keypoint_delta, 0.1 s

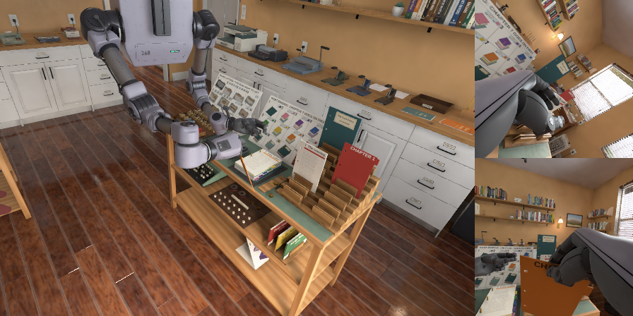R 39 520 840, 35 62 70, 81 -57 10, 0, tips 15 42 123, 21 52 125, 5 52 125, -12 43 56, -28 40 51. L 151 578 1080, 55 -6 -84, -84 -2 -55, 21, tips 15 -29 124, 22 -65 125, 5 -65 125, -11 -40 66, -27 -38 59. Base. Camera 867, 5 56 82, 100 -8 0

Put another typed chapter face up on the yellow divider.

R533499509501498502500497503t506533481i498480490m500484490r500500500l500499501 L484487464477513491486492488t500500500i500500500m500499500r500500499l500499499 B500500500
